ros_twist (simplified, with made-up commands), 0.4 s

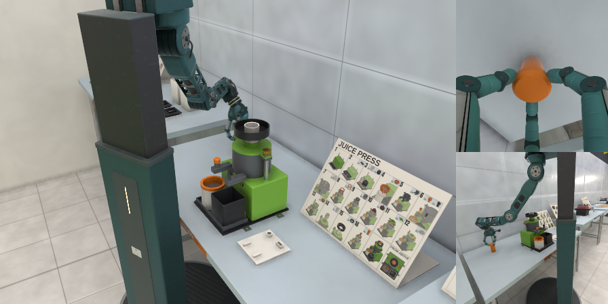R 542 66 83, 0 0 -100, -11 99 0, 47, tips 0 -32 152, 27 16 152, -28 16 152. Base. Camera -806 -859 860, 71 52 -46, 58 -81 -2

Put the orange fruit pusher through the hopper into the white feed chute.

twist: {linear: {x: 0.032, y: -0.005, z: 0.091}, angular: {x: 0.00, y: 0.00, z: 0.00}}
gripper: {position: 0.032}
thumb: {thumb_x: 0.000, thumb_y: 0.000, thumb_z: 0.000}
index: {index_x: 0.000, index_y: 0.000, index_z: 0.000}
middle: {middle_x: 0.000, middle_y: 0.000, middle_z: 0.000}
cmd_vel: {linear: {x: 0.000, y: 0.000}, angular: {z: 0.000}}
